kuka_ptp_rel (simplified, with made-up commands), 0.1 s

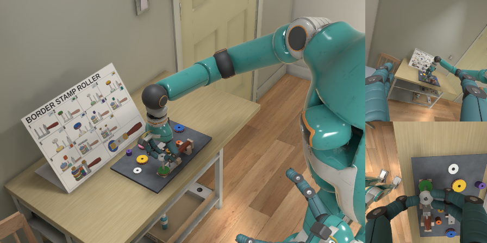R joints 32 55 -17 101 58 -99 85, 431 -371 75, -1 -1 -100, 54 -84 0, 18, tips 0 -19 129, 12 15 131, -12 16 131. L joints 16 44 17 132 -72 58 -100, 389 162 392, 38 -92 -7, -83 -37 43, 126, tips 0 75 145, 12 -74 147, -12 -74 147. Torso joints 461. Base. Camera 689 583 993, -26 -74 -62, -93 37 -5

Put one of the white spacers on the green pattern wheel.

R: PTP_REL {A1 -0.08, A2 -0.16, A3 -0.17, A4 -0.25, A5 -0.22, A6 0.30, A7 -0.12}
R: GRIP(3.3)
